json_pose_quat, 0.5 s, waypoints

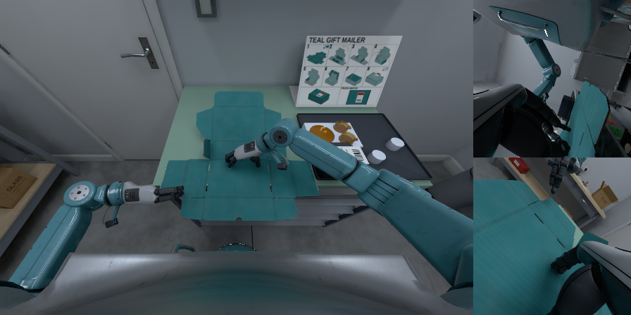R 447 -27 15, 12 1 -99, 3 100 2, 96, tips 15 -9 123, 21 102 126, 5 103 125. L 318 193 60, 42 -62 -66, 24 78 -58, 21, tips 15 -29 124, 21 -65 125, 4 -65 125. Base. Head 0 56. Camera 126 0 541, 56 0 -83, 0 -100 0
{"right": {"position": [0.447, -0.027, 0.015], "rotation": [0.058, 0.017, 0.998, 0.007], "gripper": 0.096, "thumb": [0.015, -0.009, 0.123], "index": [0.021, 0.102, 0.126], "middle": [0.005, 0.103, 0.125]}, "left": {"position": [0.318, 0.193, 0.060], "rotation": [0.249, 0.042, 0.909, -0.331], "gripper": 0.021, "thumb": [0.015, -0.029, 0.124], "index": [0.021, -0.065, 0.125], "middle": [0.004, -0.065, 0.125]}, "base": [0.000, 0.000, 0.000], "head": [0.001, 0.980]}

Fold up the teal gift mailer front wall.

{"right": {"position": [0.446, -0.029, -0.002], "rotation": [0.053, 0.017, 0.998, 0.000], "gripper": 0.081, "thumb": [0.017, -0.004, 0.124], "index": [0.022, 0.104, 0.125], "middle": [0.004, 0.101, 0.126]}, "left": {"position": [0.258, 0.153, 0.032], "rotation": [0.384, 0.051, 0.896, -0.218], "gripper": 0.013, "thumb": [0.015, -0.033, 0.124], "index": [0.021, -0.059, 0.124], "middle": [0.004, -0.061, 0.125]}, "head": [0.004, 0.978]}
